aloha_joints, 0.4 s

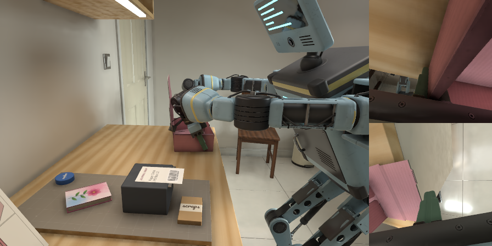R joints 112 68 -82 74 109 -87 6, 532 -475 868, 1 38 -93, -3 -93 -38, 0. L joints 120 -4 -94 55 115 -99 59, 493 -53 875, -44 -2 -90, -2 -100 3, 10. Torso joints 356. Base. Camera 626 797 1228, -6 -96 -29, -100 5 1
[2.095, -0.069, -1.644, 0.967, 2.005, -1.721, 1.027, 0.09, 1.956, 1.195, -1.437, 1.285, 1.906, -1.510, 0.098, 0.00, 0.356, 0.000, 0.000, 0.000]

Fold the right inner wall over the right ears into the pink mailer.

[2.063, -0.044, -1.618, 0.974, 2.028, -1.709, 0.989, 0.08, 1.964, 1.193, -1.444, 1.331, 1.924, -1.491, 0.142, 0.00, 0.356, 0.000, 0.000, 0.000]
